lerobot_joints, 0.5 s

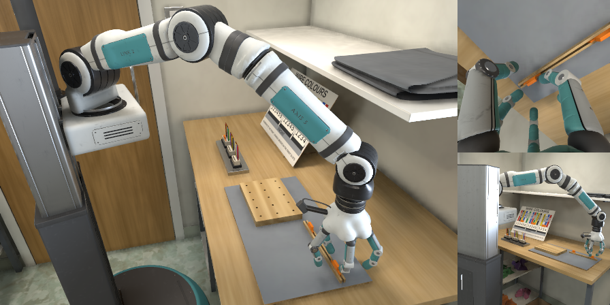R joints 53 68 62 0 50 -38, 471 -540 56, 0 0 -100, 97 -25 0, 94, tips 0 -54 147, 27 -9 147, 33 45 147, -32 45 146, -27 -9 147. Torso joints 774. Base. Camera 23 -912 630, 37 80 -48, 90 -44 -4
{"j1.pos": 52.8, "j2.pos": 67.9, "j3.pos": 62.0, "j4.pos": 0.2, "j5.pos": 50.0, "j6.pos": -38.5, "grip.pos": 59, "thumb_x.pos": 0.0, "thumb_y.pos": -53.6, "thumb_z.pos": 146.9, "index_x.pos": 26.9, "index_y.pos": -8.6, "index_z.pos": 147.1, "middle_x.pos": 32.6, "middle_y.pos": 45.2, "middle_z.pos": 146.8, "ring_x.pos": -32.5, "ring_y.pos": 45.0, "ring_z.pos": 146.4, "little_x.pos": -27.1, "little_y.pos": -8.9, "little_z.pos": 146.8, "t1.pos": 773.8, "forward.pos": 0.0, "left.pos": 0.0, "turn_left.pos": 0.0}

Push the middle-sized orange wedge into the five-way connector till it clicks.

{"j1.pos": 52.7, "j2.pos": 70.0, "j3.pos": 60.7, "j4.pos": -0.2, "j5.pos": 49.4, "j6.pos": -37.8, "grip.pos": 59, "thumb_x.pos": 0.0, "thumb_y.pos": -53.5, "thumb_z.pos": 146.9, "index_x.pos": 27.0, "index_y.pos": -8.8, "index_z.pos": 147.1, "middle_x.pos": 32.1, "middle_y.pos": 45.1, "middle_z.pos": 146.5, "ring_x.pos": -32.5, "ring_y.pos": 45.2, "ring_z.pos": 146.6, "little_x.pos": -26.7, "little_y.pos": -8.2, "little_z.pos": 147.0, "t1.pos": 773.8, "forward.pos": 0.0, "left.pos": 0.0, "turn_left.pos": 0.0}
